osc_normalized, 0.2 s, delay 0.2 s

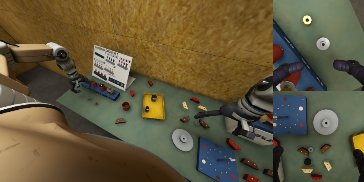R 355 -201 262, 0 0 -100, 0 100 0, 126, tips 0 -74 146, 0 74 147. L 280 591 119, 0 0 -100, -87 49 0, 48, tips 0 33 131, 0 -32 131. Base. Head 28 51. Camera 81 38 658, 55 29 -78, 47 -88 0

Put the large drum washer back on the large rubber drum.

[0.002, 0.000, -0.001, 0.000, 0.000, 0.000, -1.00, 0.000, 0.000, 0.000, 0.000, 0.000, 0.000, -0.005, -0.001, -0.192, 0.000, 0.000, 0.000, 0.23, 0.000, 0.000, 0.000, 0.000, 0.000, 0.000, 0.000, 0.000, 0.000, 0.000, 0.000]
